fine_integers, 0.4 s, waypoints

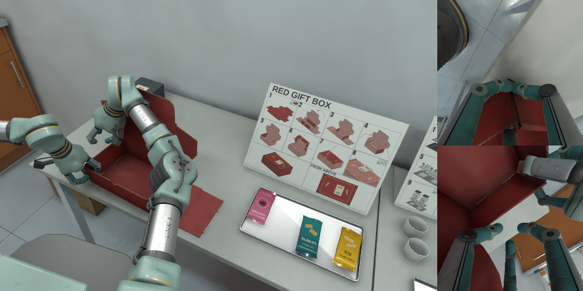R 568 197 111, 3 50 -86, -24 84 49, 30, tips 0 -23 146, 20 12 146, -20 12 147. L 469 194 29, 28 -11 -95, 52 85 5, 4, tips 0 10 141, 8 2 140, -10 -6 142. Base. Camera -20 -334 746, 72 17 -67, 28 -96 6
56806,19720,11120,-3401,29314,7896,2999,0,-2270,14631,2015,1163,14629,-1992,1154,14666,46866,19396,2928,7796,27297,-491,402,0,1021,14127,790,237,14019,-961,-643,14243,0,0,0

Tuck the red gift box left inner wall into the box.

56976,19145,8320,-3219,29534,7867,2984,0,-2307,14590,2009,1151,14633,-1957,1167,14680,47002,19644,2728,7798,27415,-481,1854,100,-1164,12536,-1636,829,12168,1153,1773,12013,-25,-20,-10
